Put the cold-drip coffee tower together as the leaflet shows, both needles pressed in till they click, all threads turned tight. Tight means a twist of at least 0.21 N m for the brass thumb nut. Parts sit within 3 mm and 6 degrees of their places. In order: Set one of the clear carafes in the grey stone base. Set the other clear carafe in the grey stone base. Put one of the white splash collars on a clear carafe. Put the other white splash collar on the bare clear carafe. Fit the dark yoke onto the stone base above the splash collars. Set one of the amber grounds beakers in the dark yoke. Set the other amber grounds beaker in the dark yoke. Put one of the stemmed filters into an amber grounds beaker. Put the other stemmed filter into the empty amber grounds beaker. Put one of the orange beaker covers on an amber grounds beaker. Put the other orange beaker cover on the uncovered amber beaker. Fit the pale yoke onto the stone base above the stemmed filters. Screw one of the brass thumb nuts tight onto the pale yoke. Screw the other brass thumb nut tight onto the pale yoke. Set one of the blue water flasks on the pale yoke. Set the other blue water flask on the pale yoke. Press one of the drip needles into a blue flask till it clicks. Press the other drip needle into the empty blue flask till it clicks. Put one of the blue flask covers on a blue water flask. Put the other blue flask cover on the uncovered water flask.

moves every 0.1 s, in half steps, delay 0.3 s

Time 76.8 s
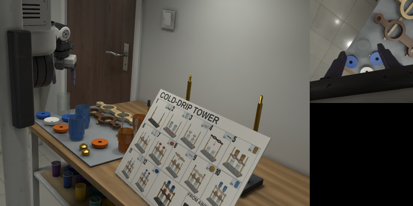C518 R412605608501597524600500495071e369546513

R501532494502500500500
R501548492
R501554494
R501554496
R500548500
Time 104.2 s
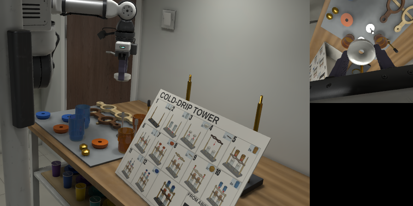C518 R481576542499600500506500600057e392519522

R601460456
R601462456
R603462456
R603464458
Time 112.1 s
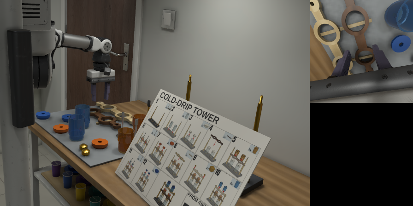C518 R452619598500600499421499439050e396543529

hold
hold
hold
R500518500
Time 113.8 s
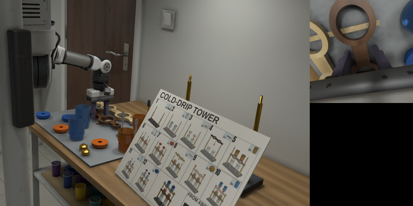C518 R452638599499600500422499437050e399554530

hold
hold
hold
R500482500500500500490
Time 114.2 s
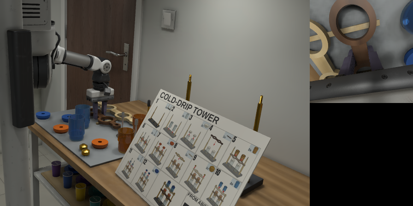C518 R452638599499600500422499437029e398554530

R500462500
R500434500
R503414496
R505394493
R508388487
R513388482498500500500
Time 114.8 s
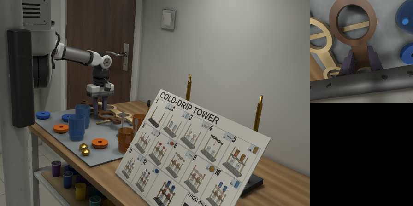C518 R452631599499600500422499437029e397550530

R516390474
R524396461
R532404450500498500500e490450484
R544422434
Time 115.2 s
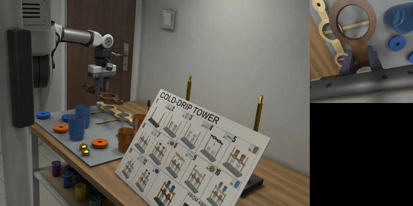C518 R454609596499600500422499437029e395538528

R552440423
R561456414
R565462413498498500500
R569464413
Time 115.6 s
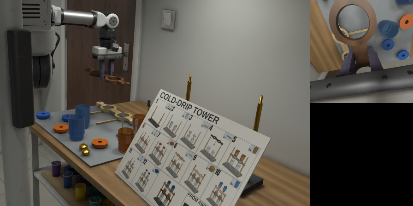C518 R460589586499600501423500436029e393527525

R571464415e521490505
R575464418e529504512
R576464424e538498514
R581464427498498500500
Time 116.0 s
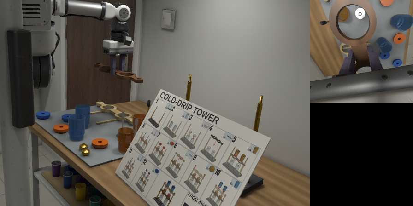C518 R473580569499600500423499436029e394519523

R583464427e557492514
R585464430e566506520
R586464434e571498514
R590462438500498498500e578482507
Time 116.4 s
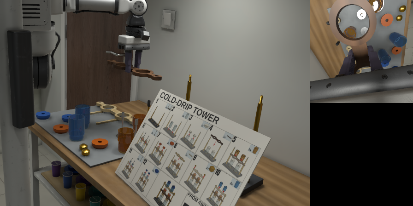C518 R489573552499600500424499435029e402518525

R592462441
R593462443
R593464445
R597464447
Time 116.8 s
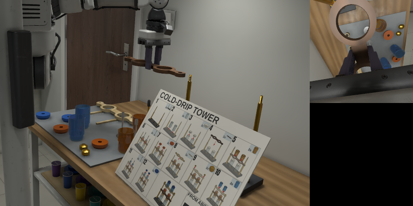C518 R507565538499600500424499434029e417516528

R596466451
R591476457
R580492463500498500500
R561516472
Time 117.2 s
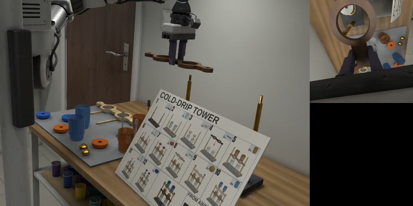C518 R526557526500600500425500434029e436511526

R541532482
R520540491500500498500
R507536497
R500524500e499518508
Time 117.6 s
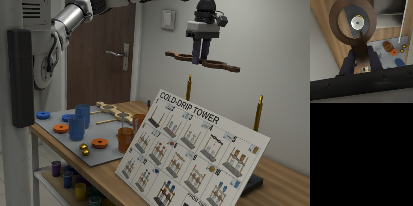C518 R542556518499600500425499434029e453510522

hold
hold
R500498500
R502498498
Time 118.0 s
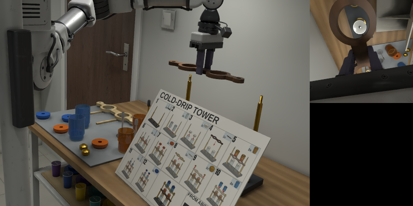C518 R545563517500600500425500434029e454514523

R512500488
R524502475
R538502461
R545502454
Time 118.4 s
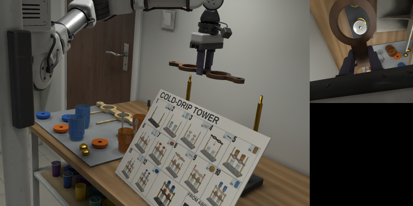C518 R545563517500600500425500433029e455514523

R548504450502500500500
R545506454
R533514466
R519520481500498500500
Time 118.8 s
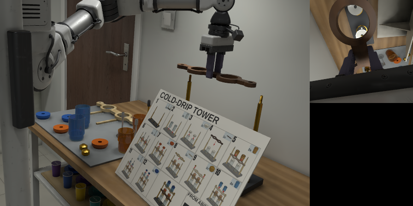C518 R553563509500600500425500434029e462514520

R507528493
R502530498
R500528500
R500524500
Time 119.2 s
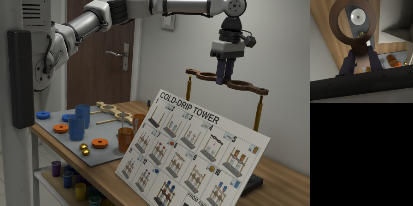C518 R559566502499600501426500433029e469515517

R500518502
R498512502
R498504502
R495500503
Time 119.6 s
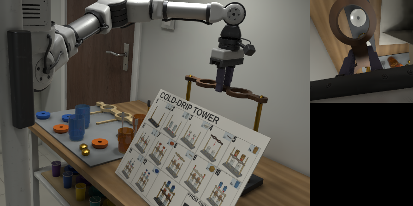C518 R559572502499600501426500433029e470518518

R496500501
R498500498
R501500494
R503500494
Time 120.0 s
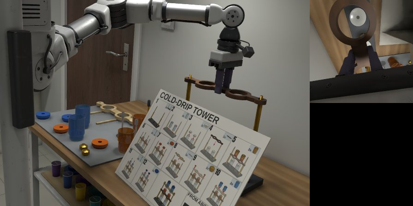C518 R559573503499600501426500433029e469518518

R503500496
R504500499
R504500501
R504500503
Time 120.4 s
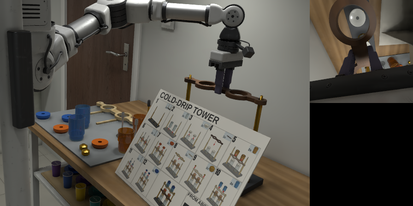C518 R559573502499600501426500433029e469518518

R501500504
R501500504
R499500504
R497500504
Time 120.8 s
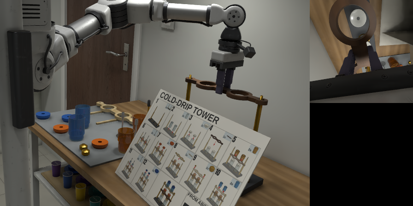C518 R559573502499600501426500433029e470518518

R496500501
R496500499
R496500497
hold
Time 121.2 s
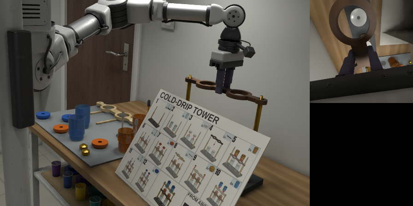C518 R559573503499600501426500433029e470518518

R498500498
R501500496
R503500496
R504500499
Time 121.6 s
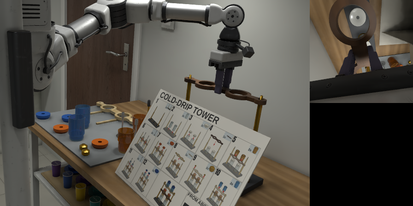C518 R559573503499600501426500433029e469518518

R502502502
hold
R500504502
R500506502
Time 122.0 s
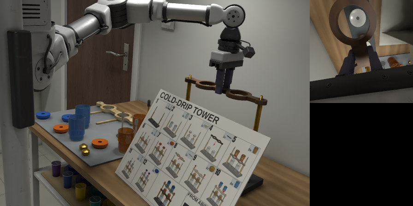C518 R559573502499600501426500433029e470518518

hold
hold
hold
hold
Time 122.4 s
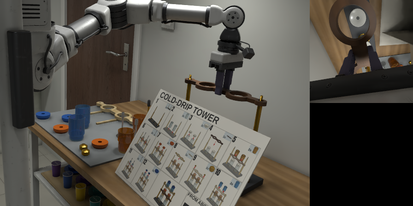C518 R559574502499600501426500433029e470519518

hold
hold
R500500502
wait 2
R500516502
R500532502
R500546502
R500550502
R499554504
R499554504
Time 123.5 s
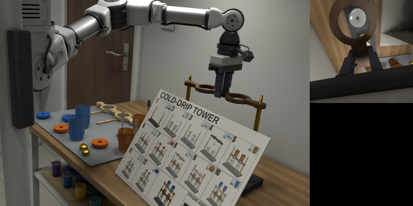C518 R559577502499600501426500433029e469520519

R499554504
R499554504
R499548504
R499538504
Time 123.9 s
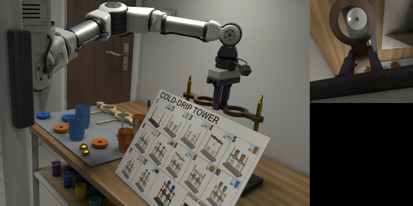C518 R559588502499600501426500433029e470525520

R499528504
R499520504
R499512504
hold
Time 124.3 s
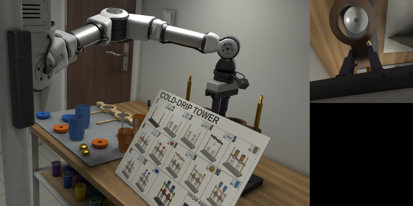C518 R559597502499600501425500433029e470529521

hold
hold
R499500504500500500521
hold
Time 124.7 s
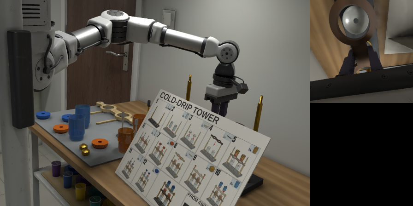C518 R559600502499600501425500433029e471530522

hold
hold
hold
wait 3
R500492500
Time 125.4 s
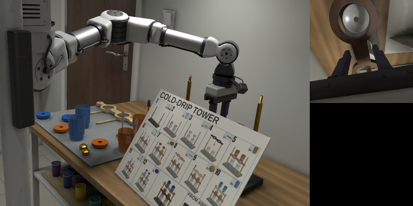C518 R559600503499600501426500433050e470530522

R500476500
R498450502500500500525
R492424501500504500500e488470498
R477412505500508500500
R456412512500512500500
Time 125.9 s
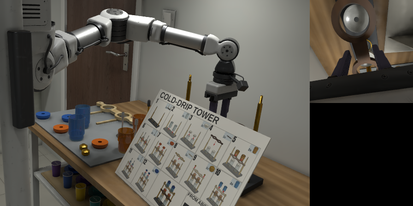C518 R559597503499600501425500433050e470529522

R433424518500512500500
R412440523500514500500
R401458526500514502500
R395472529500514502500
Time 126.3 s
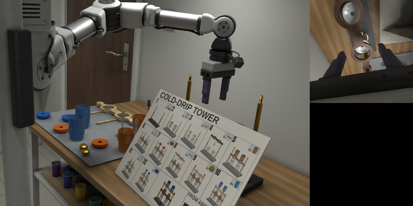C518 R552579505500600501422500438075e465522522

R393482529498514502500
R390490530498516500500e391504514
R391498529500516500500e389510510
R391506529500518502500e390514504
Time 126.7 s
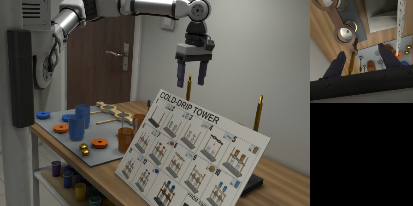C518 R532571511500600501416500446075e445515526

R393520529500520502500e393522501
R397536529498520502500
R407554527498520502500
R420572523500520502500
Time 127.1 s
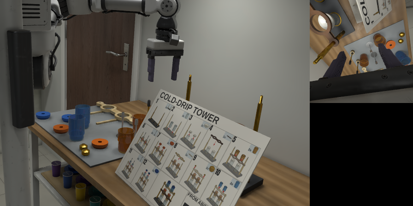C518 R510570517500600501410501457075e422516529

R437588517500518500500
R454600511500516500500
R470602510500512500500
R483600506500510500500
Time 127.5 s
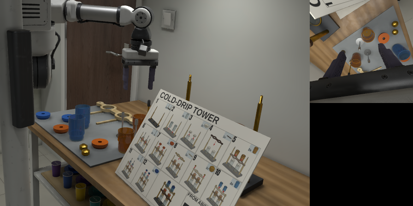C518 R492583522500600500405500470075e402524528

R492582503500506500500
R496558501500504500500e499534504
R500534500e499526504
Re500512502
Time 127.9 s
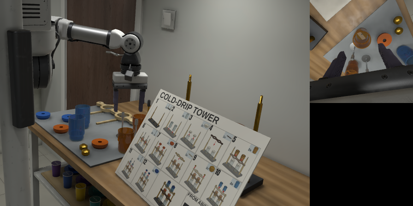C518 R486604524500600500402500479075e395535528

R500502500
hold
hold
hold
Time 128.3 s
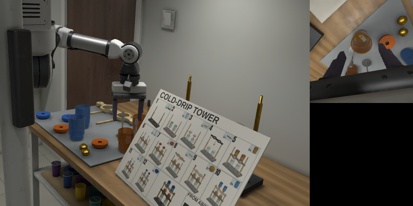C518 R486610524500600500402500480075e395540529

R500514500
R502532500
R502548500
R500552502
R500552500500498500500
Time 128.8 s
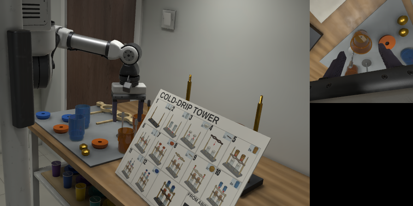C518 R486611524500600500402500480075e395540529

R500546500
R500536500
R500526500
hold
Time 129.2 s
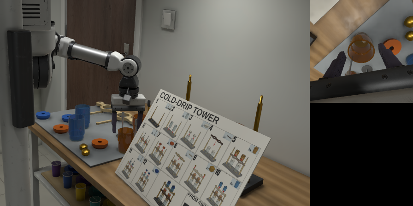C518 R486622524500600500402500479075e396545529

R500504500
hold
R500500500500500500476
hold
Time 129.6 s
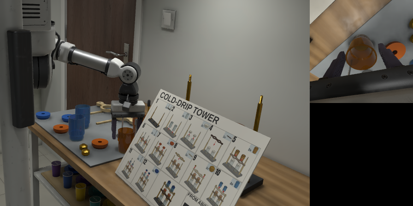C518 R486627524500600500402500479075e397548530

hold
hold
hold
hold
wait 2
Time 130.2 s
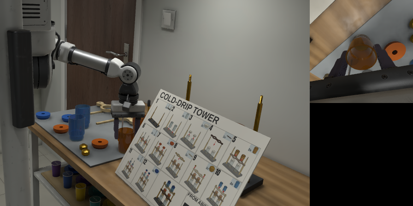C518 R486627524500600500402500479059e397548530

R500484500500500500490
R500464500
R500436500
R500416498
R503400496
R503392496
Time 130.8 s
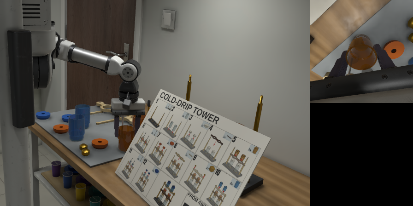C518 R486623524500600500402500479059e396546529

R505388495e501450492
R507388495e503454492
R509390491
R512390488
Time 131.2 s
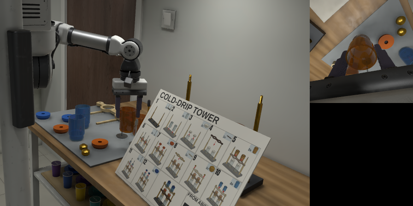C518 R486604524500600500402500479059e395536528

R516390484
R523394481500502500500
R530404476
R535418469
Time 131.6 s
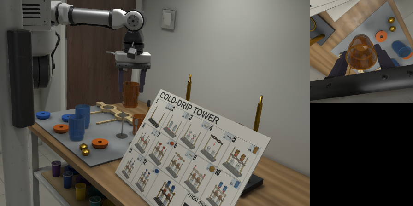C518 R488580522500600500402500479059e397525526

R542438460
R551460453e560472503
R567482445e579498516
R582500439e600514521
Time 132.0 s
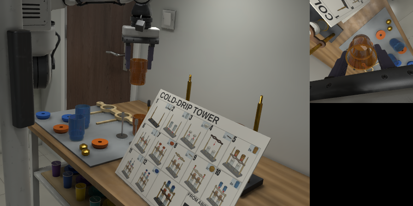C518 R493560517500600500402500479059e403515524

R594508441e609506512
R599508446e611492498
R604506455e609490490
R606508463
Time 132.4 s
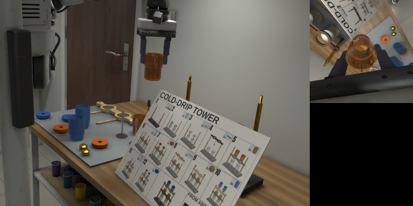C518 R507555506500600500402500479059e419512527

R609508471
R610508478
R611506486
R612508492
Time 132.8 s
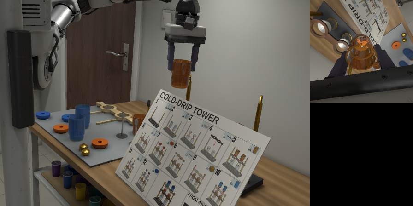C518 R528557495499600500402499479059e442511525

R607512498
R597520500500500498500
R574536503
R552556506
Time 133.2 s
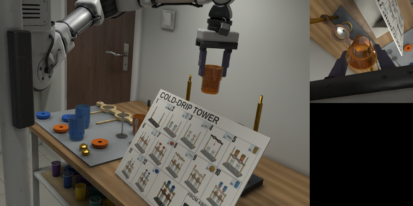C518 R550558491499600500402499479059e464512518

R531576507
R520584505
R510570501
R504546499
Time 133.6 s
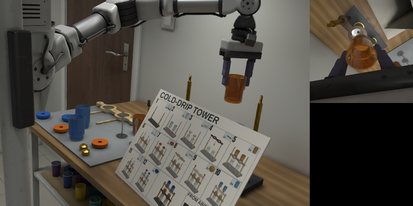C518 R566565491499600500402500479059e478517512

R500522500
hold
hold
R500500500
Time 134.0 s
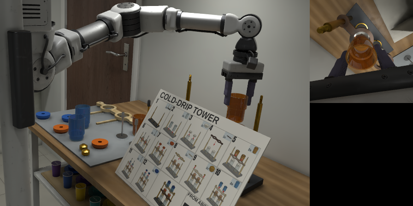C518 R569580491500600500402500479059e481524513

hold
R498506500
R498514500
R498518500
R500516500
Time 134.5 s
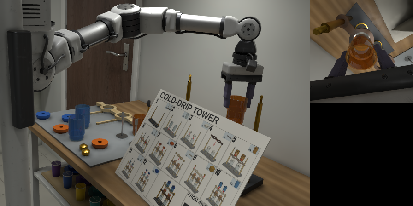C518 R569581491500600500402500479059e480524513

R500514500
R500512500
R500508500
hold
